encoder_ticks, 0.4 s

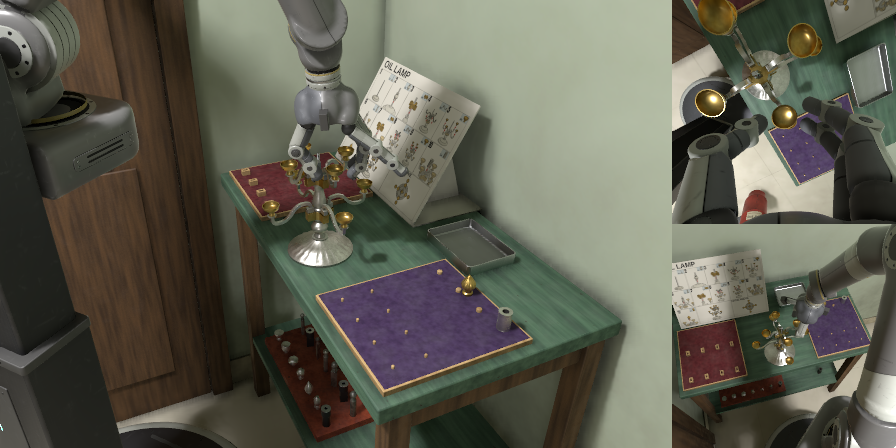R joints 62 28 17 126 -11 23 18, 395 -314 222, 17 -2 -99, 38 -92 8, 44, tips 0 -35 176, 30 32 178, 0 33 178, -30 124 157. Torso joints 915. Base. Camera -516 -772 712, 77 38 -51, 44 -90 -1
2756,2366,2242,3485,1929,2307,2258,44,0,-35,176,30,32,178,0,33,178,-30,124,157,915,0,0,2048

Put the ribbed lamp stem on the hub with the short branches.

2757,2319,2234,3450,1914,2414,2242,45,0,-35,176,30,33,178,0,33,178,-30,124,157,915,0,0,2048
